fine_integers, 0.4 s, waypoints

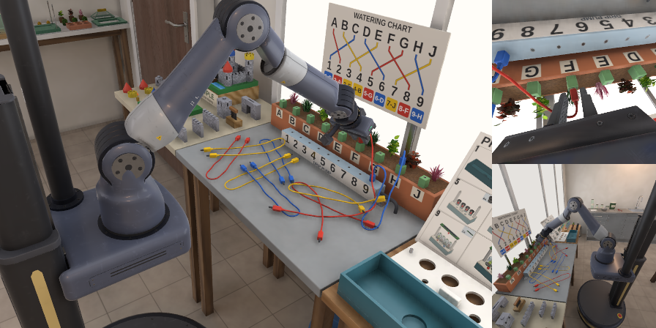R 728 -71 952, 67 17 -72, -24 97 0, 26. Base. Camera -159 -787 1532, 48 70 -53, 83 -55 1
72799,-7146,95249,-2906,23668,1182,2574,0,0,0

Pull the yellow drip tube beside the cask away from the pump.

65508,-9539,99356,-8636,24064,-547,2579,-3,9,6
